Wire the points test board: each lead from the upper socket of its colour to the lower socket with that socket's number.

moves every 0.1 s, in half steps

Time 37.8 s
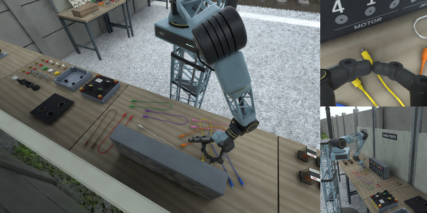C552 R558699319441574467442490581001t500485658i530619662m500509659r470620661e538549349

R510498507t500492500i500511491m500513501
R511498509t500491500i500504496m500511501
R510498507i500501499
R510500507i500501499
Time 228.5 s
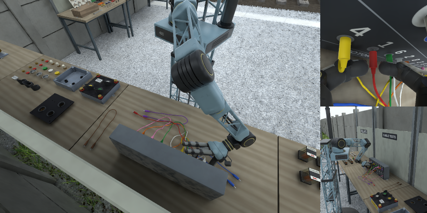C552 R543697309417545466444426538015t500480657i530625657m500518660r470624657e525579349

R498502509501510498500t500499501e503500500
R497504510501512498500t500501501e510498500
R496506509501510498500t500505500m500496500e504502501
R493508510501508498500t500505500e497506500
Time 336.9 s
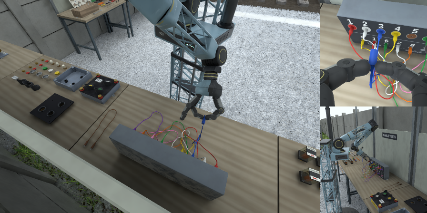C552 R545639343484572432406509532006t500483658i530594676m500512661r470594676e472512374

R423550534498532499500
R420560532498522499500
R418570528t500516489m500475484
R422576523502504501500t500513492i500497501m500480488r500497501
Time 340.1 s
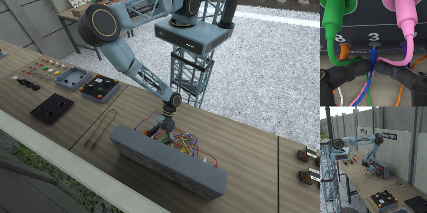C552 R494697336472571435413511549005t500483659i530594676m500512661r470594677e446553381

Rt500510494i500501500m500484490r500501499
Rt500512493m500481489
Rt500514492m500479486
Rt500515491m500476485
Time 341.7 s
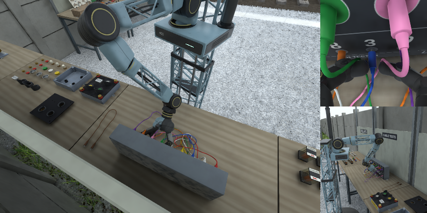C552 R492696335471572437415511552014t500480657i530629653m500518660r470624658e445552382

R500500500502502501500m500499500
R500502503503502500500i500502498
R505504504505502496500i500500499r500502498
R505506506506504495500i500498502
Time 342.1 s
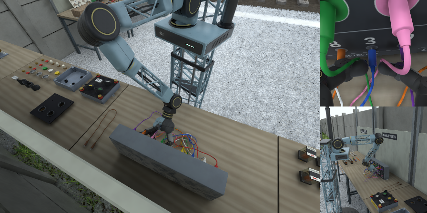C552 R493697335471574439416511554014t500480658i530631651m500517660r470623659e446552382

R505510506508504496500t500503500i500495505m500498500r500502498
R505514506508504496500t500505500i500495505m500495500
R505512504505502496500t500505500r500502498
Rt500504500m500495500
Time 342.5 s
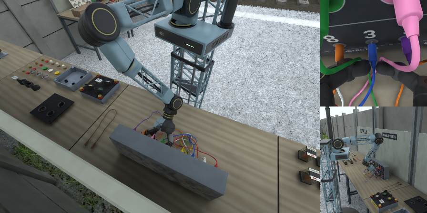C552 R494699336471577443418511556006t500484658i530625656m500513660r470622659e446552381

Rt500504500m500495500
Rt500499500m500499500
Rt500504497i500497502m500493496r500501499
R498500499t500510494i500493506m500484490r500498502
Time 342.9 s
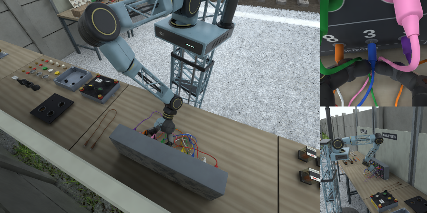C552 R494699336471577443418511556003t500484658i530623658m500510659r470621660e446552381

Rt500516490i500493506m500476484r500494505
Rt500517489i500492506m500475482r500492506
R498500499t500517489i500492506m500475482r500491506
R496500495i500492506m500475483r500494505
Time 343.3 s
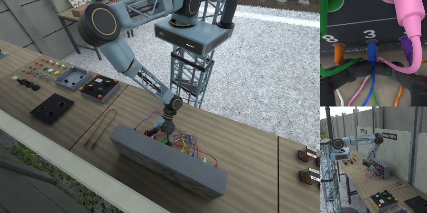C552 R494700336471577443418511556000t500486657i530614665m500508658r470609670e446552381

R496502492i500492505r500498502
R494502488i500492505
R492502484i500492505
R492502481t500516491i500492505r500499500
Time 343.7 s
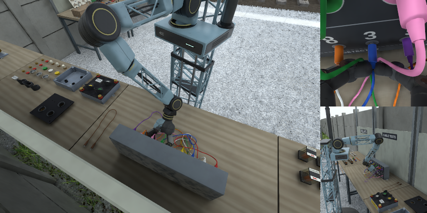C552 R493700335471577443418511556000t500487656i530605671m500509657r470608670e446552381

R490502480i500492505
R489502479i500492504
R489502479
R489500479
Ri500497501m500475485
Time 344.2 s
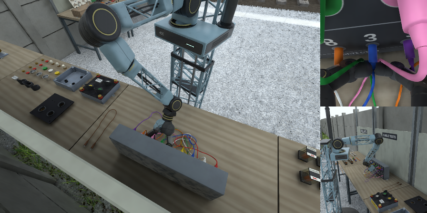C552 R493701335472577443418511556000t500487655i530596676m500509657r470602674e446553381

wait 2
R488500476
R487498475
R487500475
R488500476t500515493i500501500m500476486r500506497
R491498483t500510495i500508496m500482491
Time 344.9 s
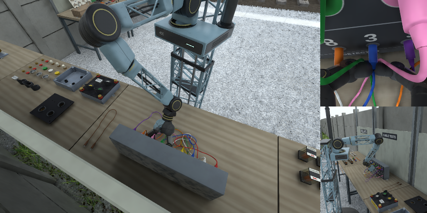C552 R493701334472577442417511555000t500488655i530595676m500509657r470604673e446553381

R494496491t500501500i500517491m500496499r500511492
R496494495t500494503i500526484m500507503r500515489
R497494498t500493502i500521486m500508503
R499496502t500493502i500514489m500508503r500512490
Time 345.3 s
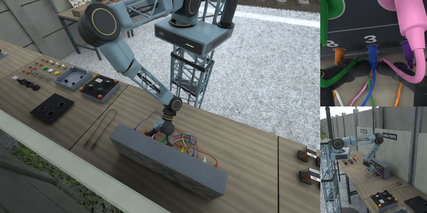C552 R493700334471577443418511556009t500483657i530620661m500515659r470619662e446552381

R502500504t500494502i500506495m500506502r500507494
R502500504m500503501
hold
Ri500504497
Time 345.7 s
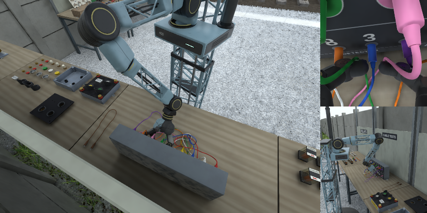C552 R493700335471577443418511556015t500480658i530623659m500518660r470625657e446552381

hold
hold
Rt500499501i500501499
Rm500500501
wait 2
Rt500499501m500499500
R500500500t500500501
Rt500501500m500497499
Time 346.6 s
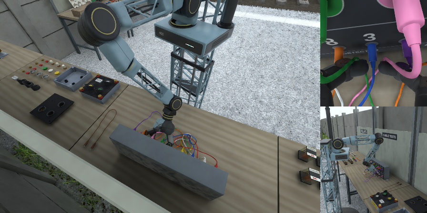C552 R493699335471577443418511556014t500480658i530625657m500517661r470625657e446552381

R498498499t500505500m500494499
hold
R499498502t500505500m500495500
Rt500504500m500495500
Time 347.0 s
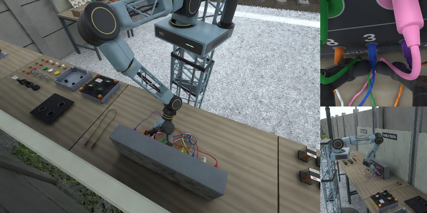C552 R493699335471577443418511556005t500484659i530625657m500512660r470625657e446551381

Rt500500499m500499499
R498500499t500506496i500496503m500490494r500498502
Rt500512492i500493506m500481488r500495505
Rt500517489i500493506m500475483r500491507
Rt500518488i500492506m500474481r500491507
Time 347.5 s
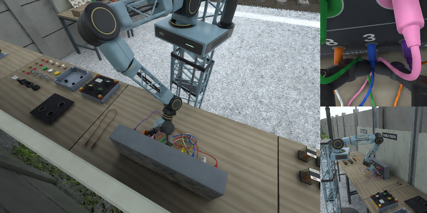C552 R493699335471577443418511556001t500485658i530620661m500510659r470620661e446552381

R498498499i500492506m500474482r500492506
R498498496i500492506r500492505
R496500492t500517489i500492505m500474482r500492505
R494502488i500492505r500492505
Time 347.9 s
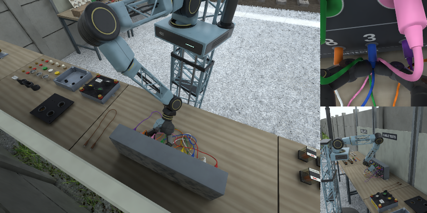C552 R493700335472577443418511556000t500486657i530611668m500509659r470609669e446552381

R493502487i500492505r500492505
R491502483i500492505r500492505
R489502479500502500500i500492505r500492504
R487502477
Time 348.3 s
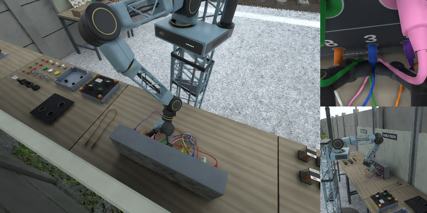C552 R493700334472577443418511556000t500487656i530601674m500509658r470601674e446552381

R487500475
Rm500474484r500496501
R485500476
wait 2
R488498483t500514493i500502498m500477487r500503499
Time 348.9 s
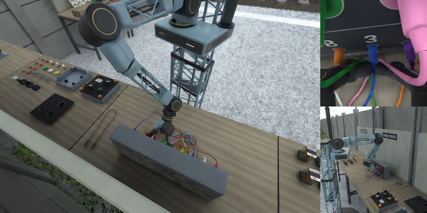C552 R493700334472577443417511555000t500487655i530598675m500509657r470594676e446552381

R492496491t500506498i500512492m500488495r500512494
R494494495t500497501i500520487m500502501r500522488
R495494496t500494502i500523484m500508503r500521487
R498496499t500494501i500517487m500509502r500516489
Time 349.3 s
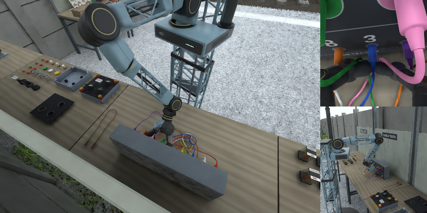C552 R493700334471577443418511556004t500485657i530615664m500512659r470613666e446552381

R500498503t500494502m500508502r500512490
Rm500504501
Rt500496501
Ri500501500
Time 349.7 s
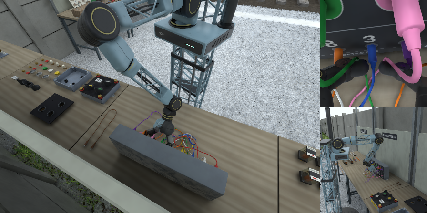C552 R493699335471577443418511556015t500480658i530624657m500518660r470624657e446552381

Rt500498501m500500501
R503498502m500499500r500501500
R512480517
R524458534
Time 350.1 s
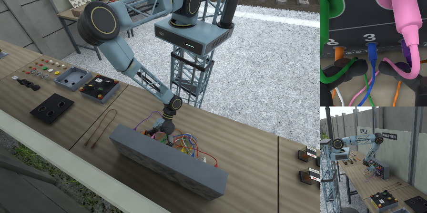C552 R494698336471577443418511556016t500479658i530625657m500518661r470626656e446551382

R535438547t500501500
R538428552t500500499m500502500
R538422552500498503500t500497499m500505499
R531418552501494506500m500504500e521434496
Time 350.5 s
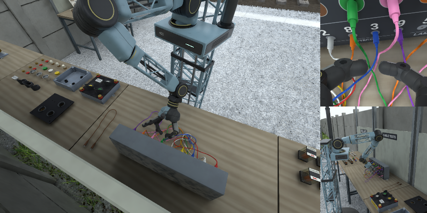C552 R501683347471577443417510555017t500479658i530625657m500519660r470625657e447541382

R508416552503490510500m500503500
R479420550503488512500
R443440545503486512500
R414462537503486512500
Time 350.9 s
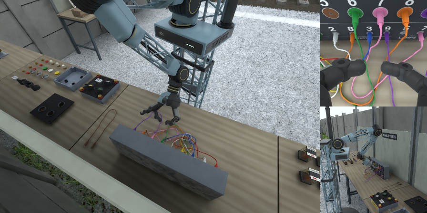C552 R498667357470576442412503548022t500476658i530625657m500522660r470625657e448523387

R398482528503488510500
R396496521504490508500
R394504517502492507500
R393508511501494508500
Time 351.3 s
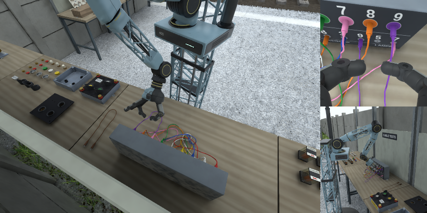C552 R476665362470575441409496541023t500476658i530625657m500522660r470625657e439513402

R394512510502494507500
R395514505501494506500
R395518505502496504500
R396520504500498503500
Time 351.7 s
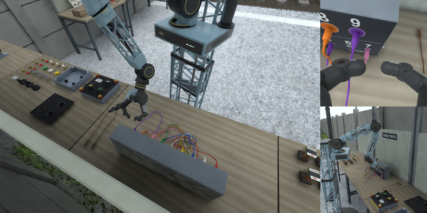C552 R454669363470574440407492537023t500476658i530625657m500522660r470625657e432510414

R397522499500498503500
R397524497
R399526493
R398528492e474518533
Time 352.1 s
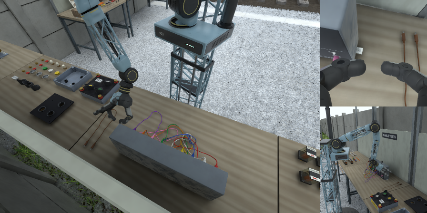C552 R432674362469574440407490536023t500476658i530625657m500522660r470625657e426512424

R400530489e475524529
R403532486e475530529
R405536483e475536526
R406538478e477544517
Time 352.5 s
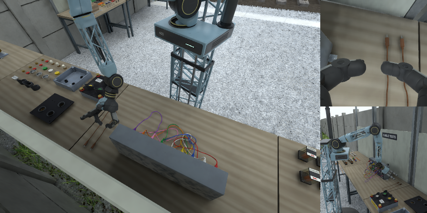C552 R410681359470574440407490536023t500476658i530625657m500522660r470625657e421519431

R412546473e476554512
R420552469e479562504
R438558470e484568495
R459560474e487568490
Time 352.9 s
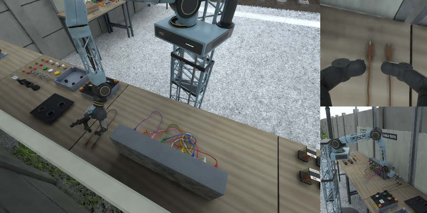C552 R393692353470574440407491536023t500476658i530625657m500522660r470625657e416532432

R487558480e493560482
R506548489e500546477
R511528496
hold
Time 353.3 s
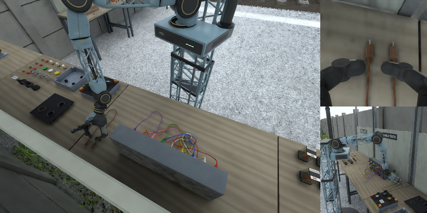C552 R392702350469574440407490536023t500476658i530625657m500522660r470625657e415542429

hold
hold
R499506489506498495500
R497514478512498491500
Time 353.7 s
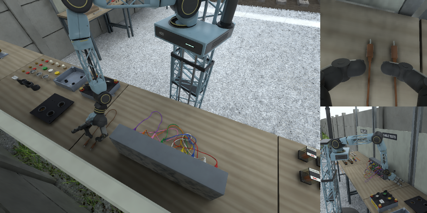C552 R392703350471576441407491535023t500476658i530625657m500522660r470625657e415542428

R496518472513498493500
R497520478511498496500
R497520485505498496500
R496520492
